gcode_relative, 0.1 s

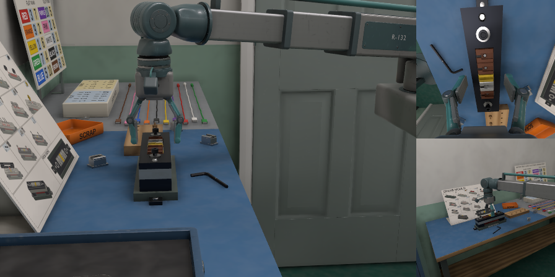R 758 299 937, 0 0 -100, 100 -2 0, 71. Base. Camera 743 1370 1217, -8 -96 -25, -100 8 0

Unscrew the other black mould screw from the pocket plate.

G91 G1 X-0.2 Y-14.7 Z5.1 A0.0 B0.0 C-10.7 S35.1
